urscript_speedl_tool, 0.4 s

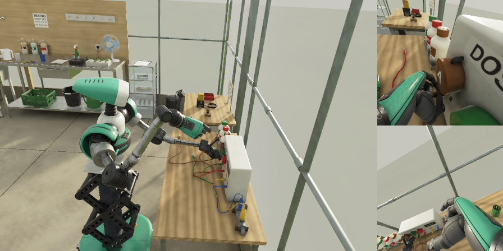R 76 532 1034, 29 53 80, 87 20 -44, 55, tips 15 -3 124, 15 90 124, 6 44 74, -10 41 66, -21 39 60. L 280 1043 1540, 66 74 -16, -3 -18 -98, 0, tips 16 -38 105, 19 -62 109, 7 -44 65, -10 -42 58, -22 -41 52. Base. Camera 1111, 2 45 89, 100 -5 0

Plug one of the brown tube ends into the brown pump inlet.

speedl(in_tool([-0.091, 0.020, 0.028, 0.68, 0.90, 0.51]), a=5) # right
rq_move(177) # right
set_thumb([0.001, 0.040, -0.044]) # right
set_index([0.003, -0.038, -0.034]) # right
set_middle([0.000, 0.000, 0.000]) # right
set_ring([0.000, 0.000, 0.000]) # right
set_little([0.000, 0.000, 0.000]) # right
speedl(in_tool([-0.005, -0.005, -0.069, -0.01, -0.02, 0.10]), a=5) # left
rq_move(211) # left
set_thumb([-0.001, 0.025, 0.006]) # left
set_index([-0.005, -0.023, 0.005]) # left
set_middle([0.000, 0.003, 0.016]) # left
set_ring([-0.001, -0.001, 0.020]) # left
set_little([-0.002, -0.001, 0.005]) # left
set_base([0.000, 0.000, 0.000])
